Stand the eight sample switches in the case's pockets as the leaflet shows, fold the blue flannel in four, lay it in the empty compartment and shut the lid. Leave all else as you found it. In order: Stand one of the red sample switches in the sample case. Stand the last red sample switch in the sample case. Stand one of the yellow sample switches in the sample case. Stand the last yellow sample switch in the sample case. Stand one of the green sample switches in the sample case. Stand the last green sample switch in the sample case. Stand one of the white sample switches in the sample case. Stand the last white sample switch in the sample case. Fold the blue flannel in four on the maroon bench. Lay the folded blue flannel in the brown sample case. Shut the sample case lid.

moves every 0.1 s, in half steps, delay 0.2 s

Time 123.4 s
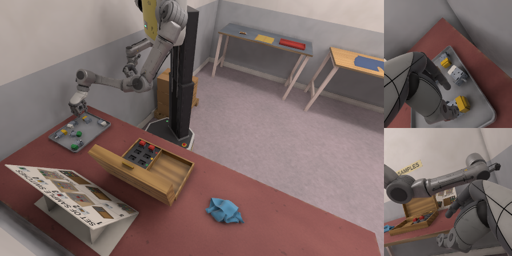C545 R412671539559537428441460430021t514525634i516576636m507547580r489544571e441634661 L345695459506600496545500589021t514475635i517424636m507453580r489456571e442641474

L508522499t500502500i500498500
L511546500501502502500
L509560501
L506554500t501496500i500504500
L504534499t501493500i499507500
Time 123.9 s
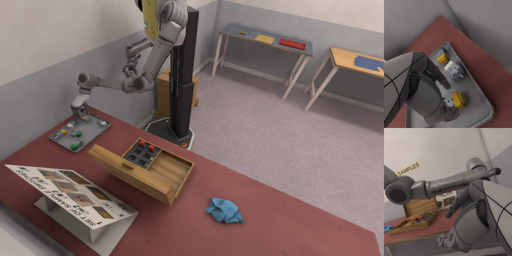C545 R412671539559537428441460430021t514525634i516576636m507547580r489544571e441634661 L346703459506600497546500589024t514477635i517422636m507453580r489456571e443642475

Li499507500
Lt501494500i500508500
L504506500t501495500i501508499
Lt500498499
L505502502m500500499r500500499
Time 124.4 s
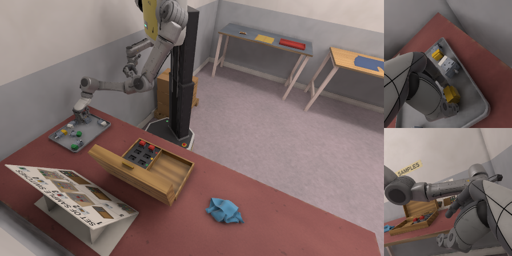C545 R412671539559537428441459430021t514525634i516576636m507547580r489544571e441634661 L346706459505600496546501589014t515470635i516426637m507453580r489456571e442642476

L505482502
L504456500
L502436499i500504499m500500499r500500499e502496482
L504434499
L512434493499504498500
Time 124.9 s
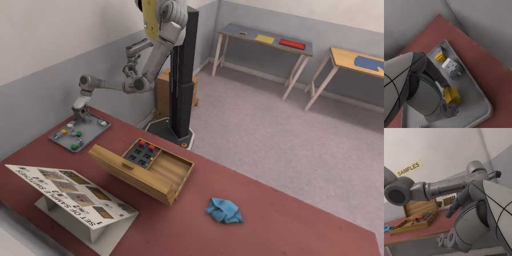C545 R412671539559537428441460430021t514525634i516576636m507547580r489544571e441634661 L346699459505600497546501589014t515471634i516429636m507453579r489456570e444642474

L523430487499510498500
L544424475500520500500e545500440
L569418461500530500500e572498414
L592422445502540499500e601494401
L608430435502550499500e621484396
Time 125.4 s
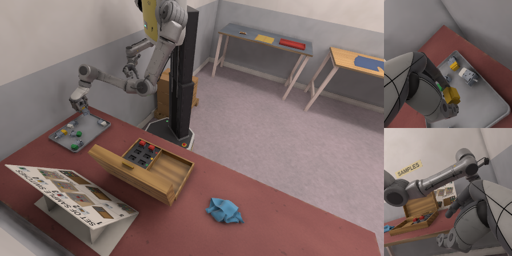C545 R412671540559537428441460430021t514525634i516576636m507547580r489544571e441634661 L354680455505600495558501582015t515472634i516429636m507453578r489456570e454643462

L616446428501556497500e641470392
L621460424501558497500e653450392
L623474423502558499500e662428397
L626486421503560501500
L624496420504560500500
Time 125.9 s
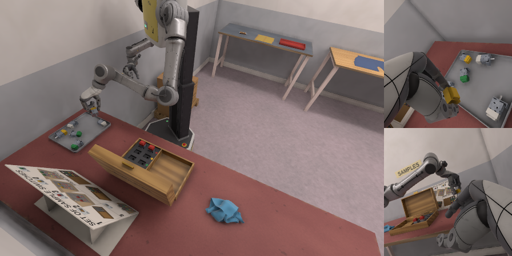C545 R412670539559537428441460430021t514525634i516576636m507547580r489544571e441634661 L384668437503600494589501545015t515472634i516429636m507453578r489456570e491633436

L623504418504558500500
L621512419504556500500
L619516420504552500500
L610518423504546500500
L601520427504540499500
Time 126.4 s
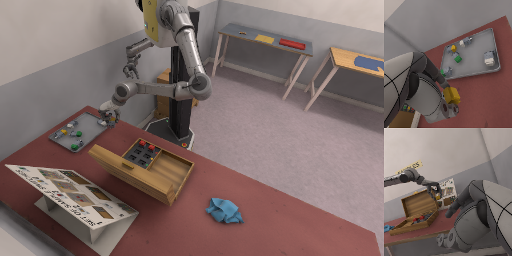C545 R412670539559537428441460430021t514525634i516576636m507547580r489544571e441634661 L415670417499600496600500495015t515472634i516429636m507453578r489456570e525598419

L592520428504534499500e495372464
L590518429504530499500e497420482
L586520433504528499500e511484502
L566538453504524499500e514538514
L545562472504516499500e501564515
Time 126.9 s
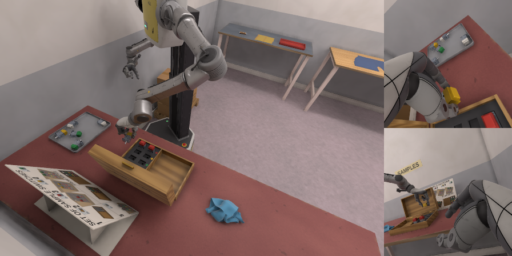C545 R412671539559537428441460430021t514525634i516576636m507547580r489544571e441635661 L439676399499600498594500465015t515472634i516429636m507453578r489456570e528574413

L524554484501508497500
hold
hold
hold
hold
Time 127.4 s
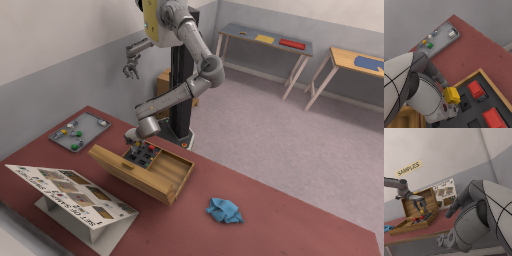C545 R412671539559537428441460430021t514525634i516576636m507547580r489544571e441634661 L445685395499600500591501458015t515472634i516429636m507453578r489456570e528583415

hold
hold
L501496504
hold
hold
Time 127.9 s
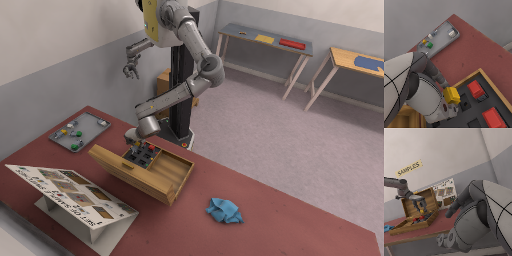C545 R412671539559537428441460430021t514525634i516576636m507547580r489544571e441634661 L445685395500600500591500458015t515472634i516429636m507453578r489456570e528583415

hold
hold
L497510480
L492522458
L491526448
L491524448500500500500
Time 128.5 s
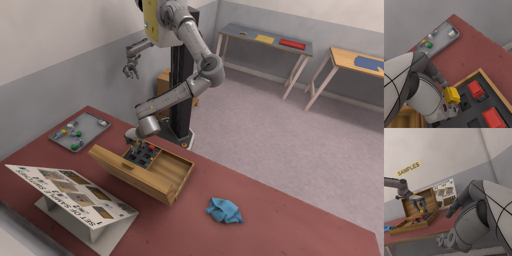C545 R412671539559537428441460430021t514525634i516576636m507547580r489544571e441634661 L445687393500600500591500458015t515472634i516429636m507453578r489456570e526587415

L491524450
L491522454
L489512466
L491502478
L492490484496500501500
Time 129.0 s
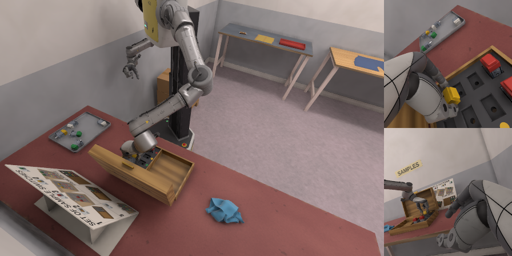C545 R412671539559537428441460430021t514525634i516576636m507547580r489544571e441634661 L443694379499600501591501458015t515472634i516429636m507453578r489456570e517597415

L493480488494500502500
L495476487493500503500
L495476487493500503500
L492480486491500504500
L491480488
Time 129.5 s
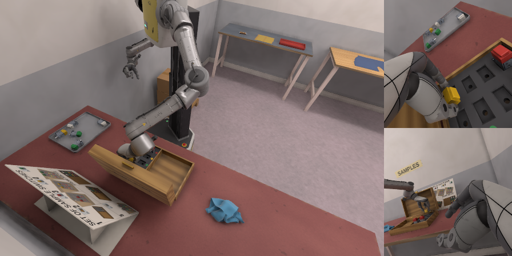C545 R412671539559537428441460430021t514525634i516576636m507547580r489544571e441634661 L441691374498600497591501458015t515472634i516429636m507453578r489456570e516595414

L497478503
L502474521504500499500
L510480543511500496500
L514488559516500492500e514478497
L518496568518500491500e511482496
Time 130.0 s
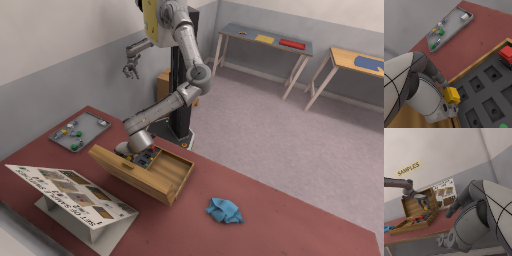C545 R412671539559537428441460430021t514525634i516576636m507547580r489544571e441634661 L439686375497600496591500458015t515472634i516429636m507453578r489456570e519591414

L515498567520500490500
L516500569520500490500
L515498563519500493500
L511498541513500495500
L505498518
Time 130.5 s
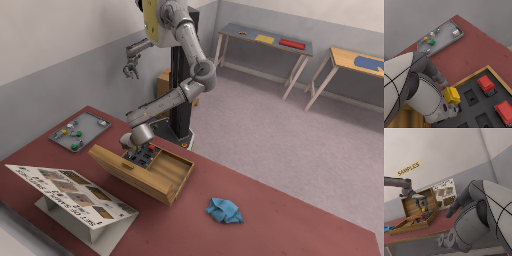C545 R412671539559537428441460430021t514525634i516576636m507547580r489544571e441634661 L443685392506599512591500458015t515472634i516429636m507453578r489456570e522588414

hold
hold
hold
hold
L501496504
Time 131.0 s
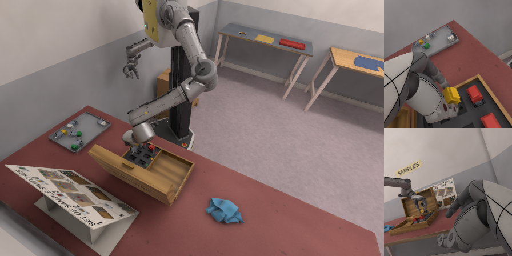C545 R412671539559537428441460430021t514525634i516576636m507547580r489544571e441634661 L444685396507598516591500458015t515472634i516429636m507453578r489456570e522588414

hold
hold
hold
L529498476494500502500
L560498449491500504500
L577500434490500506500
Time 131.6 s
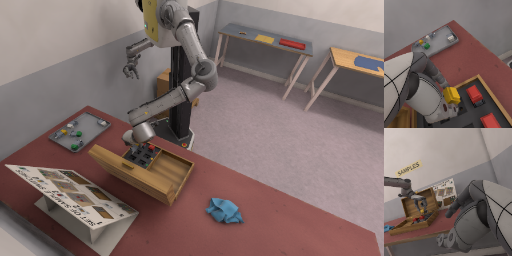C545 R412671539559537428441460430021t514525634i516576636m507547580r489544571e441634661 L446685394507599515591500458015t515472634i516429636m507453578r489456570e523587414

L577502434490500506500
L576500435489500504500e517494506
L572500436489500504500e510496505
L570506437489500504500e504508505
L567516440491500504500
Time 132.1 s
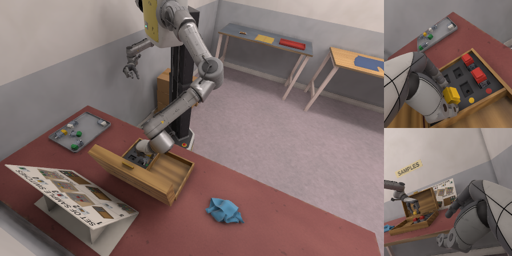C545 R412670539559537428441460430021t514525634i516576636m507547580r489544571e441634661 L466686376502600505591501458015t515472634i516429636m507453578r489456570e529586416

L544528453492500501500
L522540468
L505546481497500499500
L497546486
L492530486
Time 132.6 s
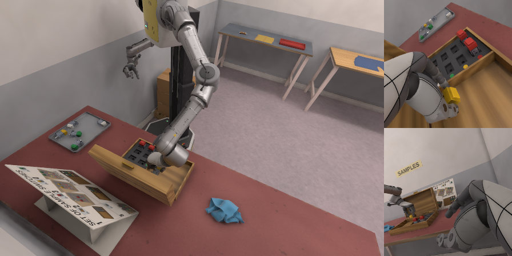C545 R412670539559537428441460430021t514525634i516576636m507547580r489544571e441634661 L476694365499600501591501458015t515472634i516429636m507453578r489456570e523596417

L492510486
L492490486496500500500
L493478488494500502500
L493474488493500503500
L493476488493500503500
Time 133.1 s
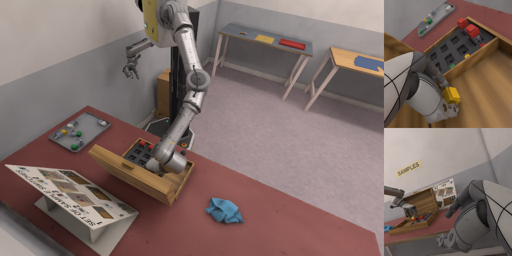C545 R412671539559537428441460430021t514525634i516576636m507547580r489544571e441634661 L474697360499600499591500458015t515472634i516429636m507453578r489456570e517599416

L492480486493500503500
L492480486494500502500
L493474492496500501500
L497464503
L502452516e540456498
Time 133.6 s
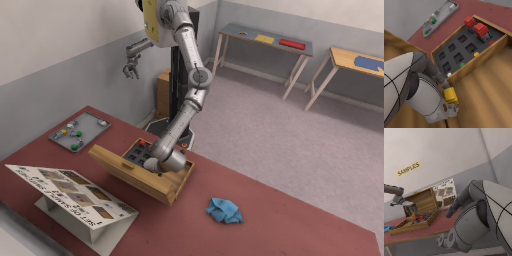C545 R412671539559537428441460430021t514525634i516576636m507547580r489544571e441634661 L472692356497600493591500458014t515472634i516429636m507453578r489456570e519596416

L499446530503500501500e541448495
L485454551507500497500
L466470567511500496500
L448484578511500496500
L440492579511500496500
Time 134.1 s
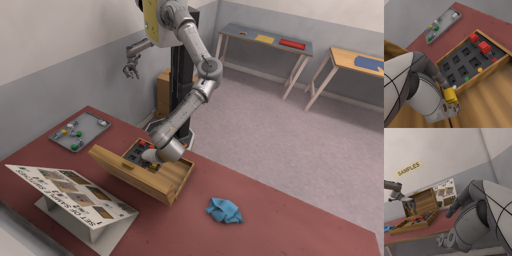C545 R413670539559537428441459430021t514525634i516576636m507547580r489544571e441634661 L469681366499600497591499458015t515472634i516429636m507453578r489456570e528584415

L439496581511500496500
L438498579511500496500e486494491
L442504578511500496500
L442510572512500498500
L449518562510500498500
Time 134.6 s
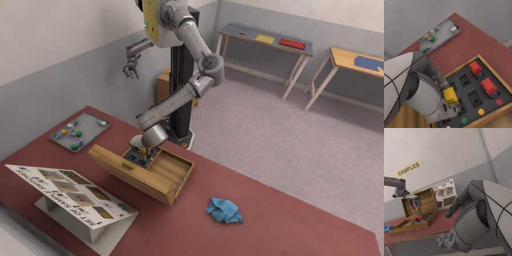C545 R412671539559537428441460430021t514525634i516576636m507547580r489544571e441634661 L453681386504600507591499458015t515472634i516429636m507453578r489456570e527582414

L459522550507500497500
L477516530
L492504512
L500498504
hold
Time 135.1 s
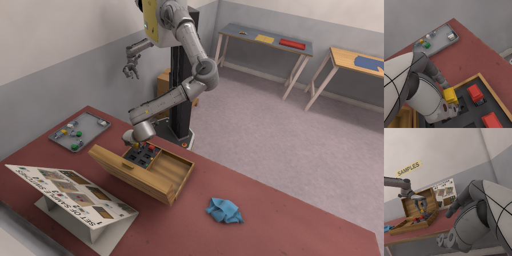C545 R412671539559537428441460430021t514525634i516576636m507547580r489544571e441634661 L444686396506599512591500458015t515472634i516429636m507453578r489456570e523587414

L501498502502500499500
L500506504509500496500
L498512507519502493500
L500516506518502491500
L500518504510500494500
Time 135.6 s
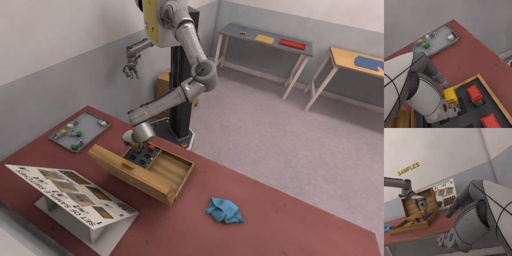C545 R412671539559537428441460430021t514525634i516576636m507547580r489544571e441634661 L444687397508598519591501458015t515472634i516429636m507453578r489456570e521590414

L500518504
L501516502
L499512496500500500500
L495508493
L496504495
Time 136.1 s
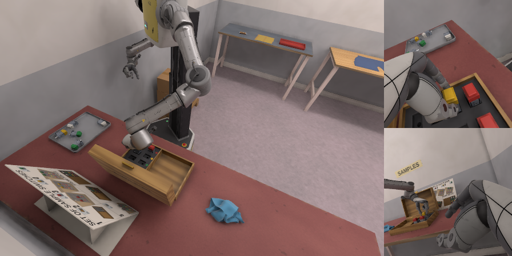C545 R413670539559537428441460430021t514525634i516576636m507547580r489544571e441634661 L444692397511596524591501458015t515472634i516429636m507453578r489456570e517595414

hold
L501498502
hold
hold
L501502502
